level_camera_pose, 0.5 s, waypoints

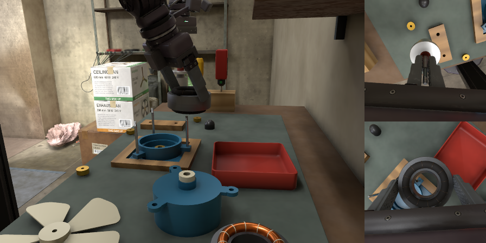R 10 113 600, 38 89 25, 56 0 -83, 90. L -7 71 872, 0 100 0, -60 0 -80, 9. Base. Camera 1131, -1 29 96, 100 3 0
R502528400538589525556500417090 L498518468500600500440500420009 B500500500

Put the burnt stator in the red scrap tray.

R531541385545589508517500401081 L498517468500600500440500420000
